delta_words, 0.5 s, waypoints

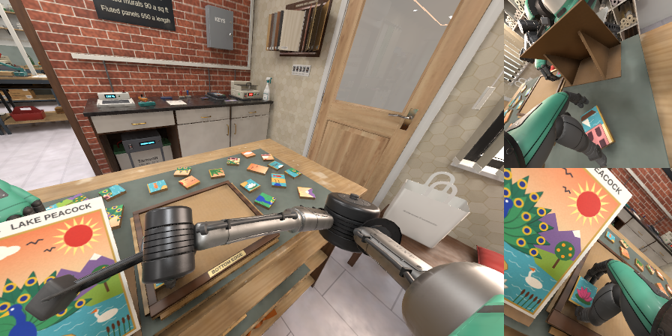R -151 367 190, 0 100 -1, -59 1 81, 51, tips 15 13 124, 23 79 125, 6 80 125, -10 42 57, -22 41 52. L -473 360 226, -1 100 -1, -94 0 34, 96, tips 15 11 123, 24 -104 124, 6 -105 125, -10 -40 66, -21 -39 60. Base. Camera 405, 4 52 85, 100 -7 0

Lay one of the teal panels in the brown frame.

R left 1 near 1 tipnear 1 tipright 1 open 2t500499500i500502500m500502500r501499501l500500500 L left 1 tipaway 0t500500501m500500500r500500499l500500500 B500500500
